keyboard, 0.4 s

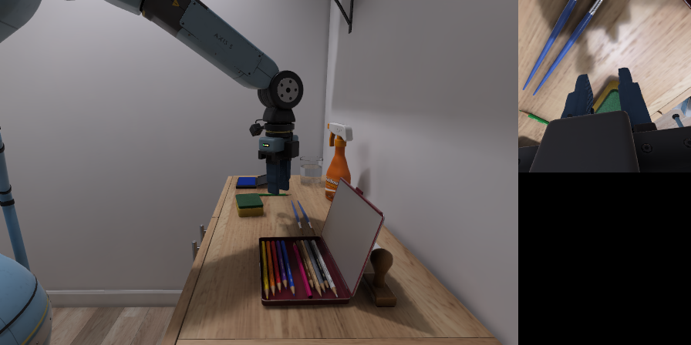R 45 205 643, 0 100 0, -65 0 -76, 30. Camera 292, 0 25 97, 100 1 0

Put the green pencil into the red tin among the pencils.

> a8 f1 w70 q20
